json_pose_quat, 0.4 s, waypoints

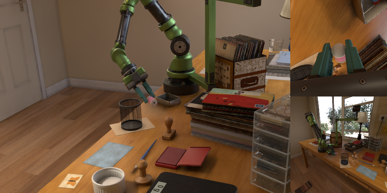R 225 167 58, -38 51 -77, -91 -4 42, 26. Camera 696 1487 600, -30 -88 -36, -94 35 -6
{"arm": {"position": [0.225, 0.167, 0.058], "rotation": [0.034, -0.639, 0.690, 0.337], "gripper": 0.026}}

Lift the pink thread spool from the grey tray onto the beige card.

{"arm": {"position": [0.244, 0.169, 0.045], "rotation": [0.138, -0.806, 0.503, 0.279], "gripper": 0.000}}
